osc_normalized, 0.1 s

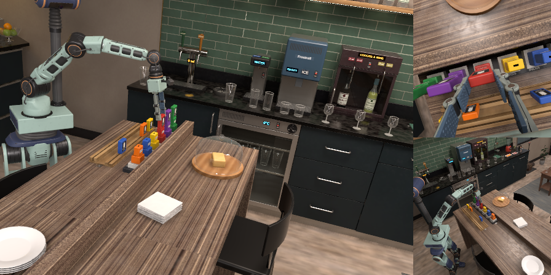R 479 469 186, 15 13 -98, 63 -78 0, 49. Base. Camera 2030 -442 842, -73 57 -39, 57 81 12

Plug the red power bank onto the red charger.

[0.000, 0.000, -0.020, 0.000, 0.000, 0.000, 0.43, 0.000, 0.000, 0.000]
